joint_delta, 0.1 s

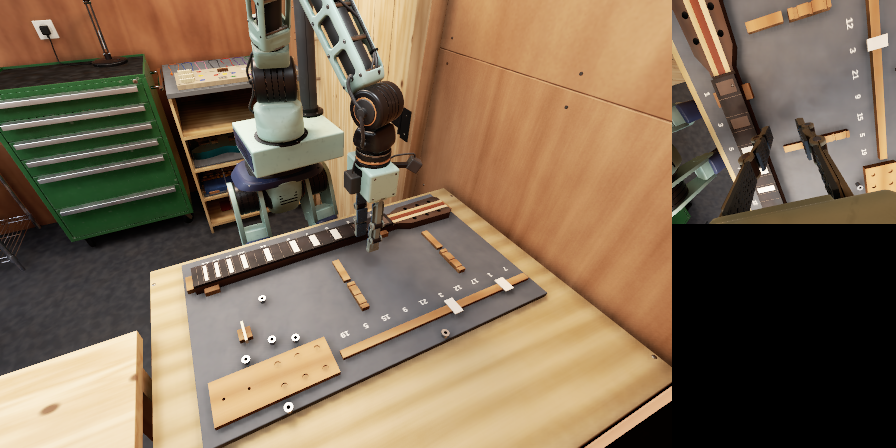R joints 17 25 27 121 -18 38 -65, 433 41 87, -1 0 -100, 100 -6 -1, 43. Torso joints 397. Base. Camera 879 -261 561, -69 35 -64, 46 89 -1

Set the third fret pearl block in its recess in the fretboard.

R461557490404487540520500 B500500500
